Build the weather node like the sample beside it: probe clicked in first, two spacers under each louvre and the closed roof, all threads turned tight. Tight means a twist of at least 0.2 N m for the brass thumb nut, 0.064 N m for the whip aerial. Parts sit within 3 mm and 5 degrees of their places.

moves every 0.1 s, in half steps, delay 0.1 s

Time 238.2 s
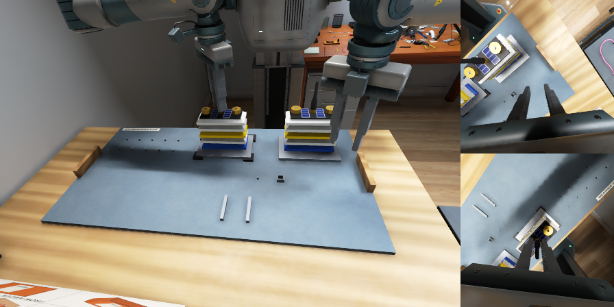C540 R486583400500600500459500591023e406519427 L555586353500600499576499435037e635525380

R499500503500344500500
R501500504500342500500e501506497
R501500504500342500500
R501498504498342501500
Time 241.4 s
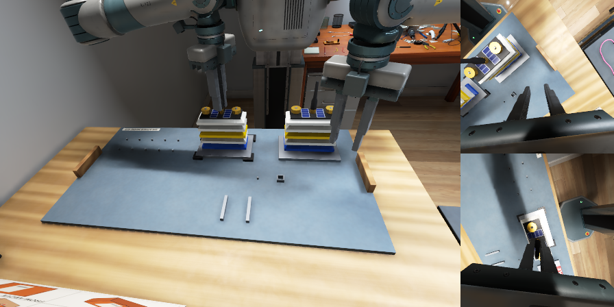C540 R486583400500600500566500576014e406525427 L554586353500600499576499435037e635525380

R501498502500656500500e498492501
R501498502500656500500
R501498502500656500500
R501500502500656500500
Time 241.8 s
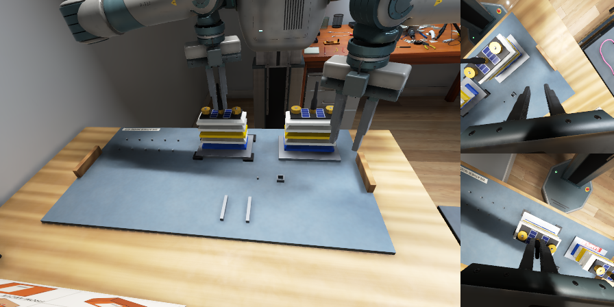C540 R486583400500600500600500503014e406524427 L554586353500600499576499435037e635525380

R501500502500658500500
R501500502500658500500
R501500502500658500500e501492497
R501500502500656500500
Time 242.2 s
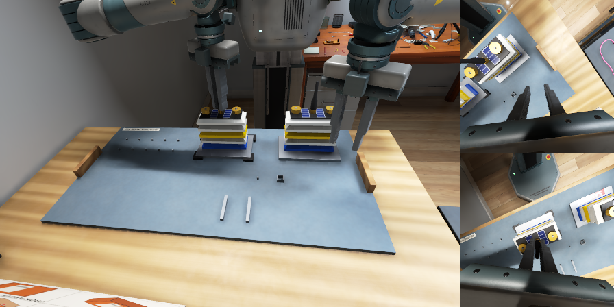C540 R486583400500600500568500426014e406524427 L555586353500600499576499435037e635525380

R501500502500656500500
R501500502500656500500
R501500502500658500500
R501500502500658500500e502494499
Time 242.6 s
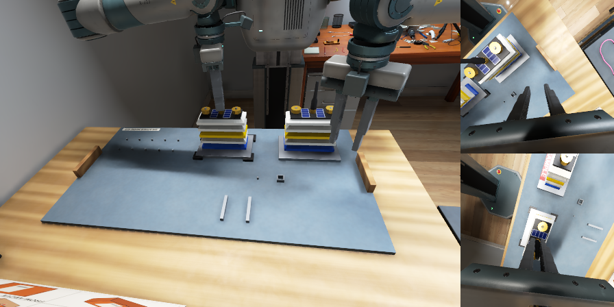C540 R486583400500600500489500401014e406523427 L555586353500600499576499435037e635525380

R501500502500658500500
R501500502500658500500
R501500502500658500500
R501500502500656500500e502490499
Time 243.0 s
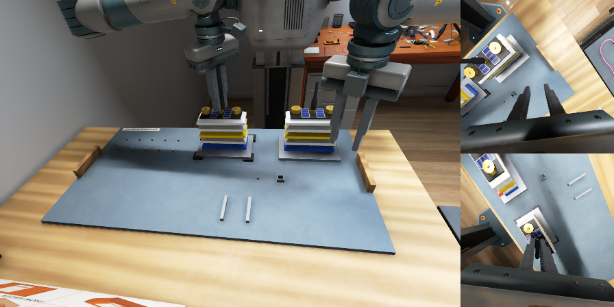C540 R486583400500600500418500443014e406522427 L555586353500600499576499435037e635525380

R501500502500656500500
R501500502500656500500
R501500502500658500500
R501500502500658500500
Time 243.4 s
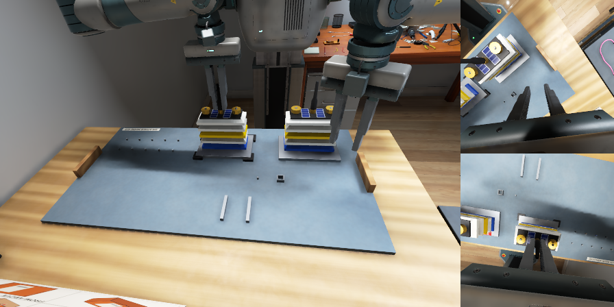C540 R486583400500600500401500514014e406520427 L555586353500600499576499435037e635525380

R501500502500658500500
R501500502500658500500e500494500
R501500502500646500500
R501500502500604500500
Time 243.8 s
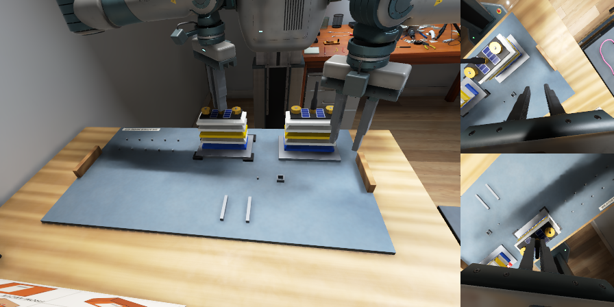C540 R486583400500600500455500589014e406519427 L554586353500600499576499435037e635525380

R501500502500558500500
R501500502500524500500
hold
hold
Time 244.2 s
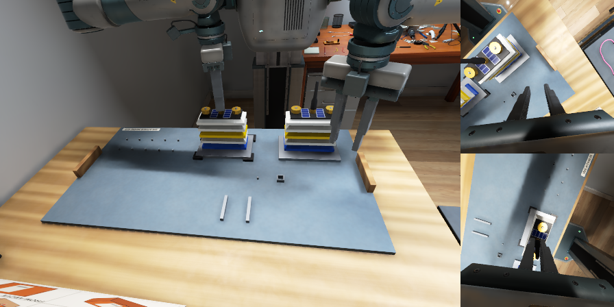C540 R486583400500600500499500600014e406518427 L555586353500600499576499435037e635525380

hold
R501500502500498500510
R501500502500498500509
R501498502
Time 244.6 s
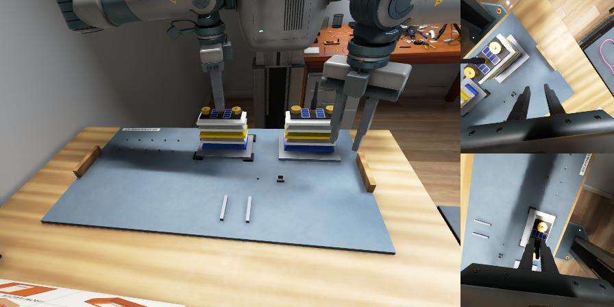C540 R486583400500600500500500600024e406518427 L555586353500600499576499435037e635525380

R501496502500470500500
R501496502500424500500
R501496502500382500500
R501498502500358500500e498504501
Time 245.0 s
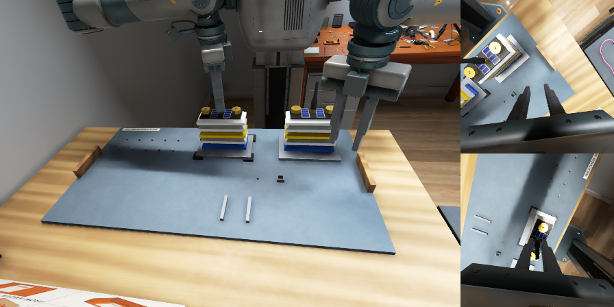C540 R486583400500600500487500599023e406519427 L554586353500600499576499435037e635525380

R501498502500348500500 Le498500501
R501498502500346500500
R501496502500344500500
R501500504500344500500
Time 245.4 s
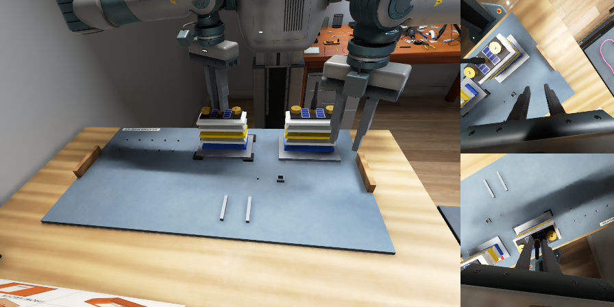C540 R486583399500600500420500560023e406519427 L554585353500600499576499435037e635525380

R501500504500344500500
R501500502500344500500
R501498502500344500500
R501498502500344500500
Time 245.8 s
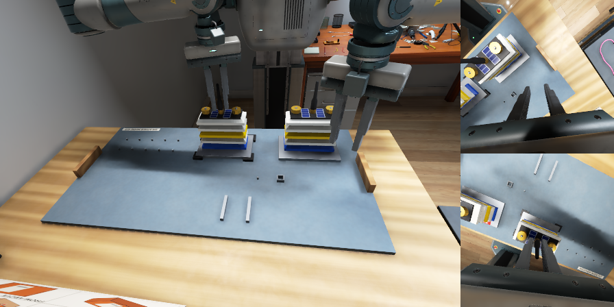C540 R486583400500600500400500491023e406520427 L554586353500600499576499435037e635525380

R501498502500344500500
R501498504500344500500
R501498502498344501500
R501498502498344501500e501506497
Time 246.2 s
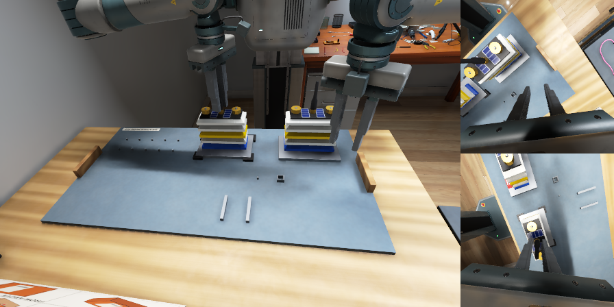C540 R486583400500600501450500413023e406522427 L554586353500600499576499435037e635525380

R501498502500344500500
R501498502500344500500
R501498502500344500500
R501498502500344500500
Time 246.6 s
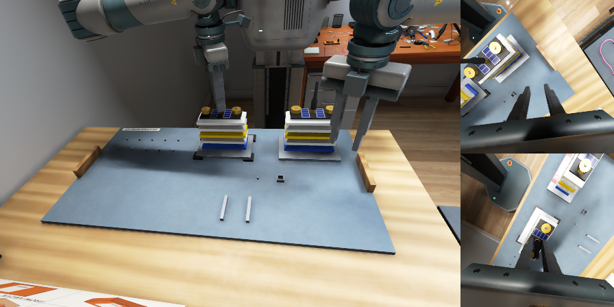C540 R486583400500600500522500402023e406523427 L555586353500600499576499435037e635525380

R501498502500344500500e499502498
R501498502500344500500
R501498502500344500500
R501498502500344500500
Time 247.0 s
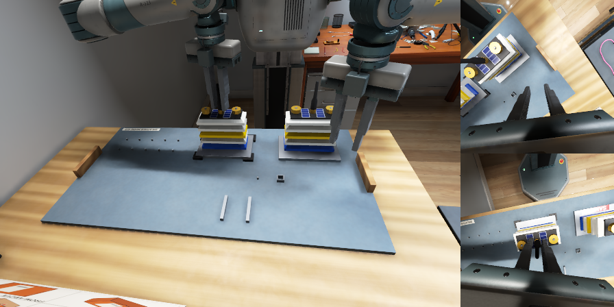C540 R486583400500600500592500461023e406524427 L554586353500600499576499435037e635525380

R501498504500344500500
R501500504500344500500
R501500504500344500500e498504501
R501500502500360500500
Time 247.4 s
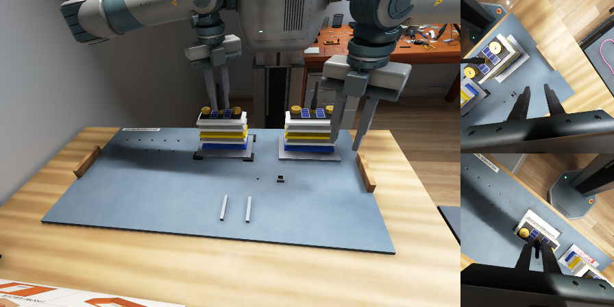C540 R486583400500600500590500544023e406525426 L554586353500600499576499435037e635525380

R501498502500404500500
R501498502500450500485
hold
hold
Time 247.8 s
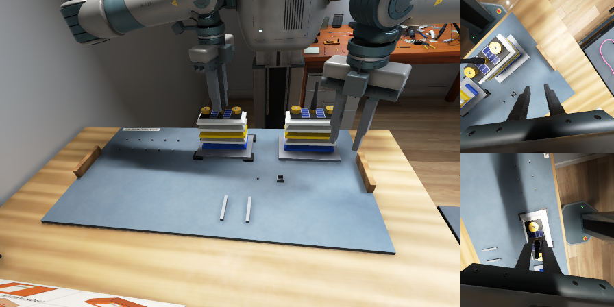C540 R486583400500600500549500587016e406525427 L554586353500600499576499435037e635525380

R501498502
R501498502500516500500
R501498502500560500500
R501498502500604500500
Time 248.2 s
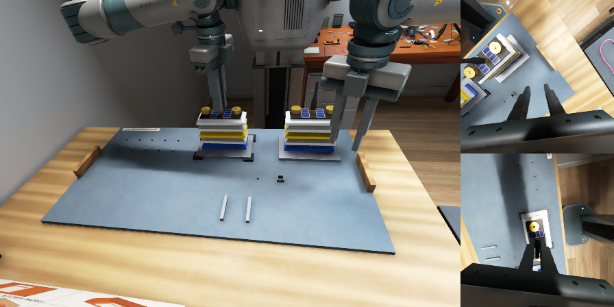C540 R486583400500600500548500588014e406525427 L554586353500600499576499435037e635525380

R501498502500636500500
R501498502500648500500
R501498502498652501500
R501498502498654501500e498492501 Le497502499
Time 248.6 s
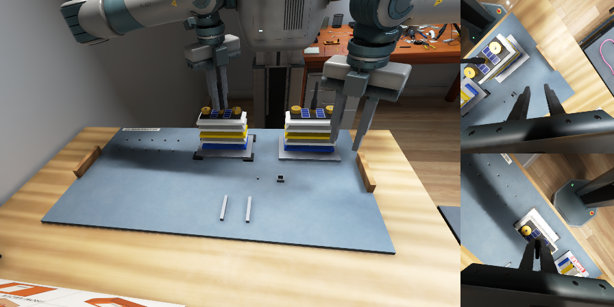C540 R486583400500600500590500543013e406525427 L555586353500600499576499435037e635525380

R501498502498654501500
R501498502500654500500
R501498502500654500500
R501498502500654500500
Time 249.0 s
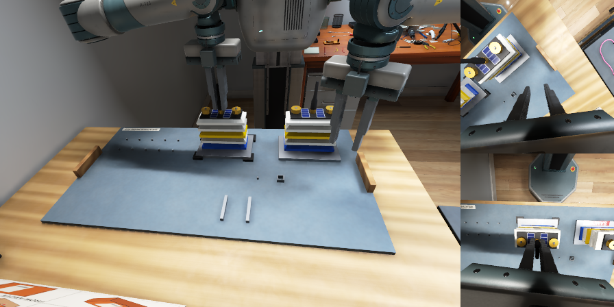C540 R486583400500600500593500462013e406524427 L554586353500600499576499435037e635525380

R501498502500654500500e499494498
R501498502500654500500
R501498502500654500500
R501498502500654500500
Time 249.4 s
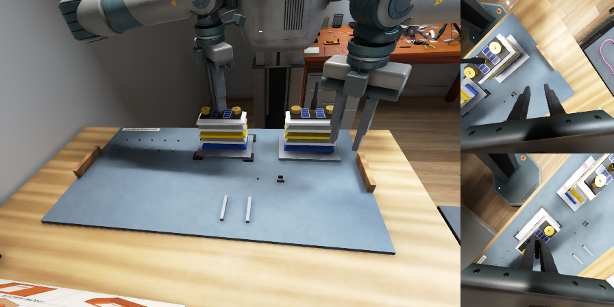C540 R486583400500600500544500410013e406523427 L555586353500600499576499435037e635525380

R501498502500654500500e502492499
R501498502500654500500
R501498502500654500500
R501498502500654500500
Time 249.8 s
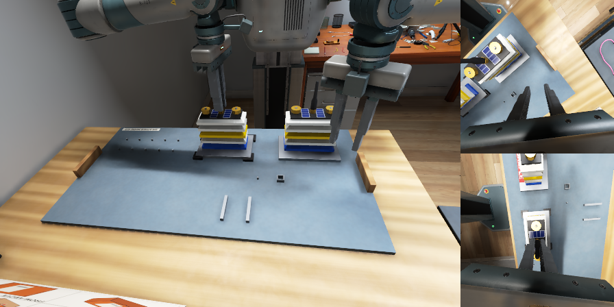C540 R486583400500600500462500407013e406522427 L554586353500600499576499435037e635525380

R501498502500654500500
R501498502500654500500e500490500
R501498502500654500500
R501498502500656500500
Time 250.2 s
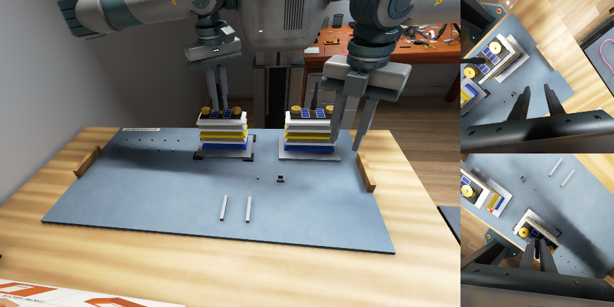C540 R486583400500600500403500476013e406522427 L554586353500600499576499435037e635525380

R501498502500656500500
R501498502500656500500
R501498502500656500500
R501498502500656500500
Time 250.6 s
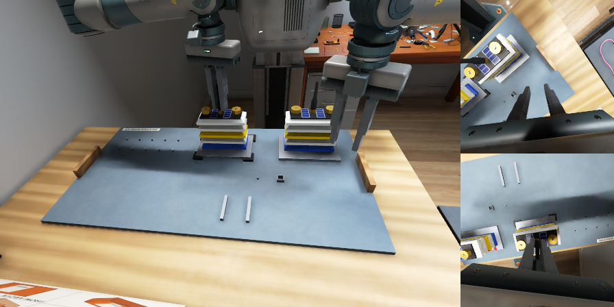C540 R486583400500600500417500556015e406520427 L554586353500600499576499435037e635525380

R501498502500648500500e500492500
R501498502500608500500
R501498502500564500500
hold
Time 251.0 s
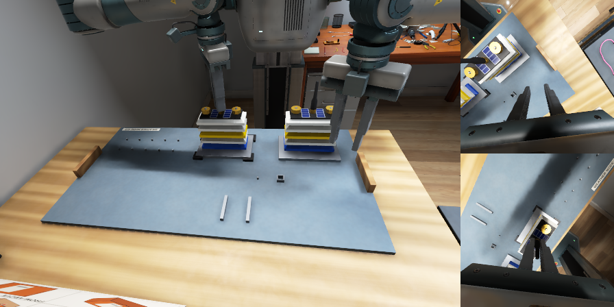C540 R486583400500600500481500598014e406519427 L554586353500600499576499435037e635525380

hold
hold
hold
R501498502498502501513
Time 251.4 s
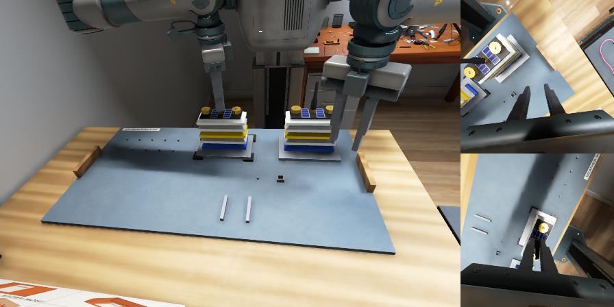C540 R486583400500600500492500600014e406519427 L554586353500600499576499435037e635525380

hold
hold
R501498504500500500500
R501486504
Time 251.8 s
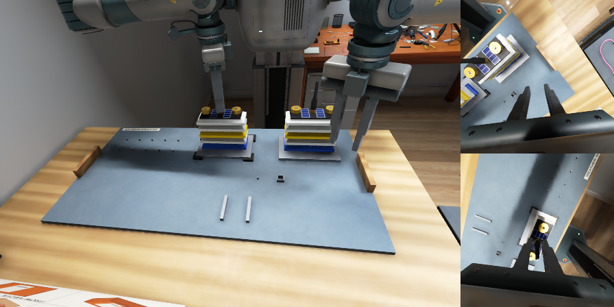C540 R486583399500600500492500600027e406519427 L555586353500600499576499435037e635525380

R501466504
R501436502
R501408502
R501390502500500500533
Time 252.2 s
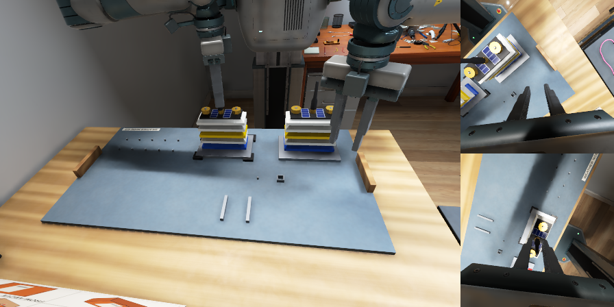C540 R486578400500600500492500600027e406516427 L554586353500600499576499435037e635525380

R501384502
R487396505
R463420510e479454534
R437442514e461454558
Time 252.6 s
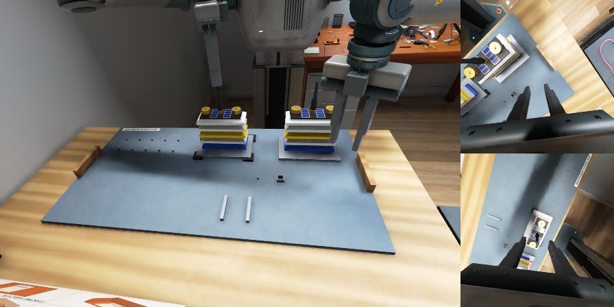C540 R485562400500600500492500600060e407507428 L555586353500600499576499435037e635525380

R419456517e449462574
R418464515
R430472514
R452480510
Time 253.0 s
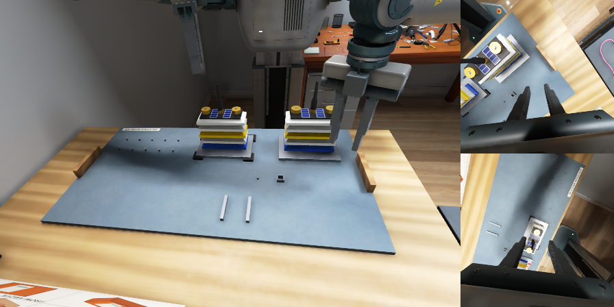C540 R473553402500600500492500600060e399500439 L554586353500600499576499435037e635525380

hold
hold
hold
hold
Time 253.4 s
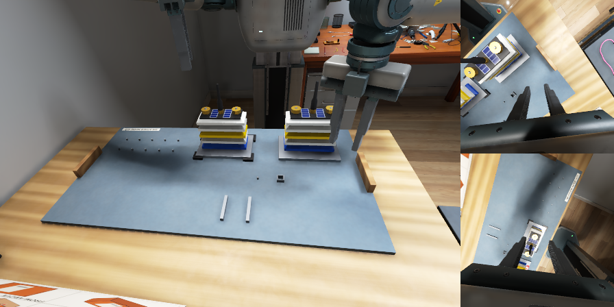C540 R468552402500600500492500600060e396500444 L554586353500600499576499435037e635525380

hold
hold
hold
hold
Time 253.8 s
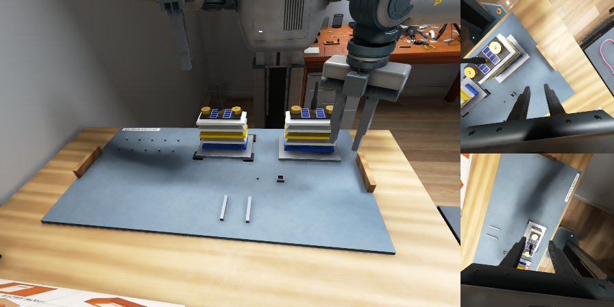C540 R468552403500600500492500600060e396500444 L554586353500600499576499435037e635525380

hold
hold
hold
hold
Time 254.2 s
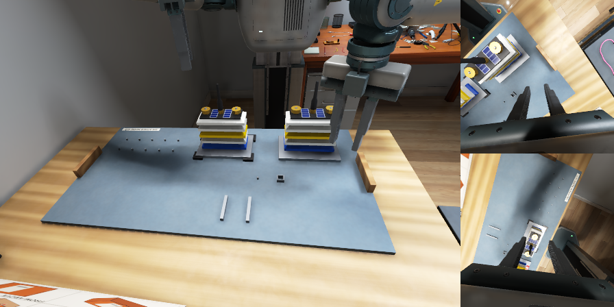C540 R468552403500600500492500600060e396500444 L554586353500600499576499435037e635525380

done
